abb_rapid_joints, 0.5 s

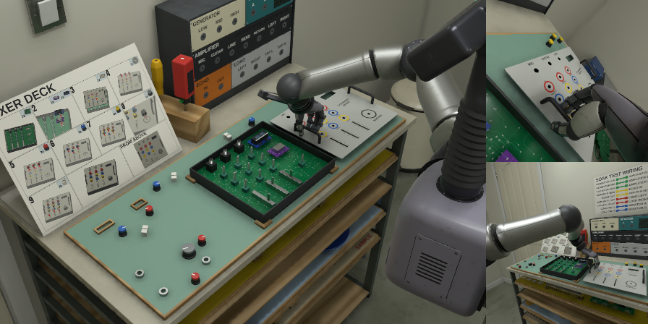R joints 113 55 45 87 -105 -87 128, 500 -394 55, 0 0 -100, -12 -99 0, 26, tips 13 20 105, 17 58 105, 3 59 105, -10 59 102. Torso joints 721. Base. Camera -32 743 970, 42 -65 -64, -84 -54 0
MoveAbsJ [113.2,55.0,44.8,87.0,-105.4,-86.9,128.2], vmax, fine, tool0;
g_MoveTo 25.7;
Set_thumb [12.8,20.0,104.5];
Set_index [17.4,58.2,105.3];
Set_middle [3.5,58.5,105.1];
Set_ring [-10.2,59.4,101.9];
Set_torso [721.4];
Set_base [0.0,0.0,0.0];

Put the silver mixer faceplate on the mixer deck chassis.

MoveAbsJ [113.2,55.0,44.7,87.0,-105.5,-86.9,128.2], vmax, fine, tool0;
g_MoveTo 14.5;
Set_thumb [12.8,25.0,104.5];
Set_index [17.4,52.2,105.4];
Set_middle [3.5,52.5,105.2];
Set_ring [-10.3,53.3,102.0];
Set_base [0.1,0.0,0.0];
